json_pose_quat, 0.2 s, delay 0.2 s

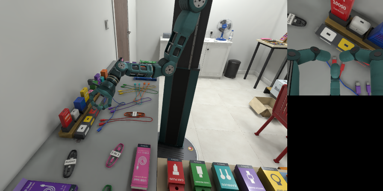R 436 -394 120, 41 -45 -79, -91 -31 -29, 19, tips 0 -19 137, 15 9 136, -15 9 136. Base. Camera 958 8 580, -82 -23 -53, -28 96 1
{"arm": {"position": [0.436, -0.394, 0.120], "rotation": [0.056, 0.745, -0.584, 0.318], "gripper": 0.019, "thumb": [0.000, -0.019, 0.137], "index": [0.015, 0.009, 0.136], "middle": [-0.015, 0.009, 0.136]}, "base": [0.000, 0.000, 0.000]}

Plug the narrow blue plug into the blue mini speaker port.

{"arm": {"position": [0.456, -0.366, 0.073], "rotation": [-0.181, 0.622, -0.732, 0.211], "gripper": 0.020, "index": [0.016, 0.009, 0.137]}}
